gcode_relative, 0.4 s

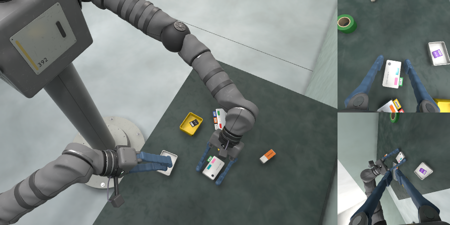R 595 -77 184, 55 60 -58, -37 -45 -81, 10. L 710 21 22, 1 -57 -82, -100 4 -4, 63. Camera 740 -242 897, -29 38 -88, 82 57 -2

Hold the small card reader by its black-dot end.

T1 G91 G1 X0.0 Y0.0 Z0.0 A0.0 B0.0 C0.0 S50.0
T2 G91 G1 X-1.1 Y0.2 Z15.9 A0.0 B0.0 C0.0 S63.6
